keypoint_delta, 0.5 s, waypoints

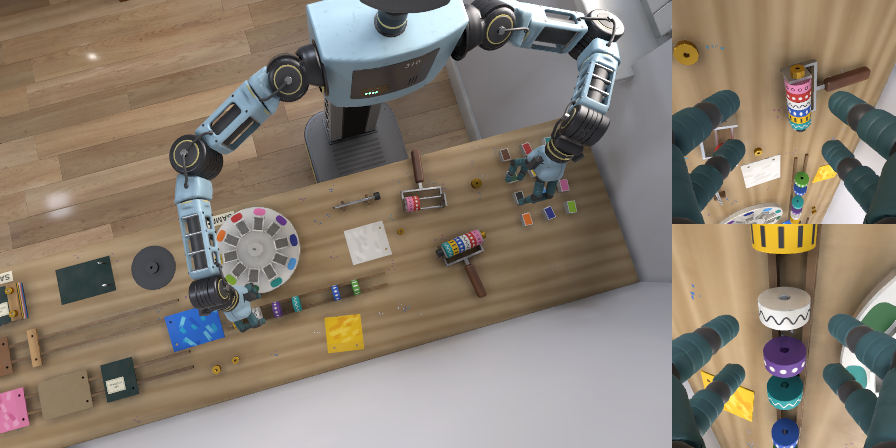R -220 1084 -101, 25 93 -26, -25 33 91, 54, tips 19 -35 131, 19 35 131, -19 35 131, -19 -36 131. L 472 963 210, -16 91 -39, 26 -35 -90, 54, tips 19 35 131, 19 -35 131, -19 -35 131, -19 35 131. Base. Camera 1164, 0 99 12, 100 0 0

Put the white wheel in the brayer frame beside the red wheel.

R516547488500500502504498494t500499500i500500500m500500501r500500500 L500500500501499496499502504t500501500i500500500m500500500r500501500 B500500500
